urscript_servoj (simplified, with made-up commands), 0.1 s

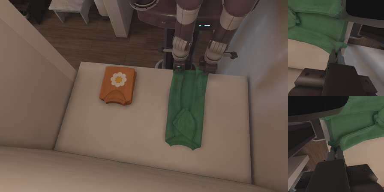R joints -44 21 59 100 69 0 -116, 247 -10 112, 1 0 -100, 100 1 1, 8. L joints -19 6 76 101 5 -4 -75, 249 124 112, 1 0 -100, -100 -1 -1, 8. Torso joints 838. Base. Camera 686 -37 916, -32 -14 -94, -16 98 -9
right: servoj([-0.7665, 0.3622, 1.0269, 1.7440, 1.2016, -0.0040, -2.0184])
right: rq_move(233)
left: servoj([-0.3386, 0.1009, 1.3313, 1.7670, 0.0865, -0.0677, -1.3089])
left: rq_move(234)
set_torso([0.838])
set_base([0.000, 0.000, 0.0000])

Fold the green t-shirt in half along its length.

right: servoj([-0.7876, 0.3330, 0.9743, 1.8282, 1.2057, -0.0029, -2.0006])
right: rq_move(236)
left: servoj([-0.3522, 0.0418, 1.3046, 1.8442, 0.0983, -0.0552, -1.3080])
left: rq_move(236)
set_base([0.000, 0.000, -0.0001])
